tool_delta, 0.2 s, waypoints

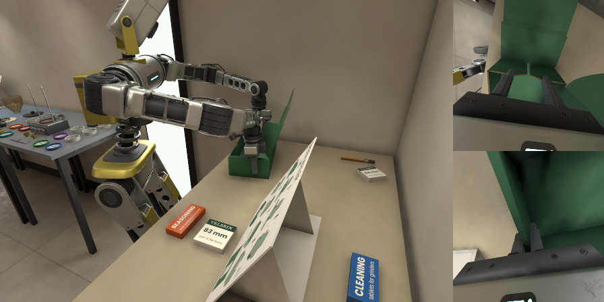R 90 511 883, 8 100 -2, 27 0 96, 9. L 127 457 1121, 0 100 0, 95 0 -30, 56. Base. Camera 548, -2 43 90, 100 4 0

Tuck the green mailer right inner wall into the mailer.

R500500517500491501499 L501499513501500500499 B500500500
